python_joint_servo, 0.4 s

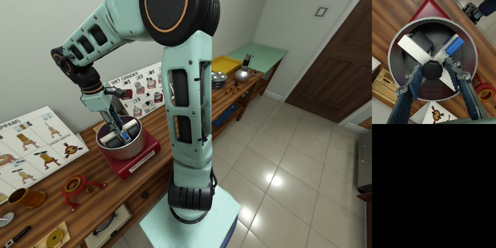R joints 53 21 68 107 159 -67 145, 447 25 252, -2 0 -100, -85 53 1, 48. Torso joints 338. Base. Camera -27 79 672, 45 -48 -75, -73 -68 0
arm.servo_j([0.919, 0.369, 1.188, 1.869, 2.774, -1.175, 2.529])
arm.gripper.move(0.048)
torso.move(0.338)
base.move(0.000, 0.000, 0.000)

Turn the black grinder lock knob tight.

arm.servo_j([1.048, 0.611, 1.495, 1.875, 2.506, -1.290, 1.867])
